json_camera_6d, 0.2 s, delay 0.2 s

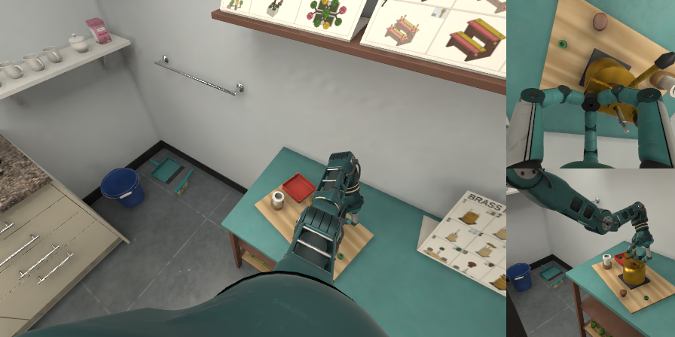R 311 172 813, 0 62 78, -56 -65 51, 23, tips 0 -19 135, 17 10 135, -17 10 135. Base. Camera 918, 0 -62 -78
{"arm": {"position": [0.311, 0.172, 0.813], "rotation": [-0.826, 0.440, -0.352, -0.564, -0.649, 0.511], "gripper": 0.023, "thumb": [0.000, -0.019, 0.135], "index": [0.017, 0.010, 0.135], "middle": [-0.017, 0.010, 0.135]}, "base": [0.000, 0.000, 0.000]}

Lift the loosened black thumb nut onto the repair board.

{"arm": {"position": [0.310, 0.172, 0.812], "rotation": [-0.244, 0.761, -0.601, -0.970, -0.191, 0.151], "gripper": 0.020, "thumb": [0.000, -0.020, 0.135], "index": [0.017, 0.010, 0.134], "middle": [-0.016, 0.009, 0.134]}, "base": [0.000, 0.000, 0.000]}
